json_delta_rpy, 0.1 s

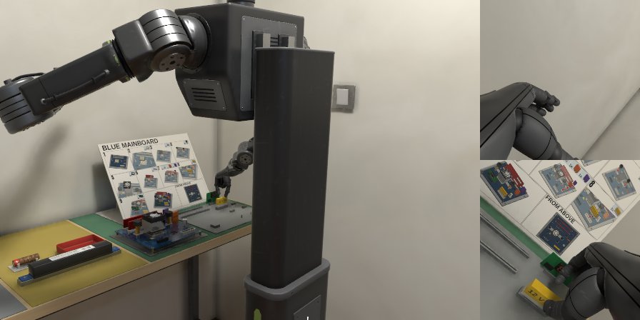R 471 -385 865, 6 0 -100, 100 -2 6, 13, tips 12 21 104, 13 57 105, 6 37 62, -8 33 55, -18 33 50. L 583 72 1306, -12 -98 17, -96 7 -27, 81, tips 13 10 103, 18 -89 104, 3 -89 105, -11 -90 102, -24 -88 86. Base. Camera -622 763 1330, 64 -74 -21, -75 -66 2

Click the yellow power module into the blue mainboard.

{"right": {"position": {"x": 0.7, "y": 0.4, "z": -5.9}, "rotation": {"roll": -0.4, "pitch": -0.1, "yaw": 0.5}}}
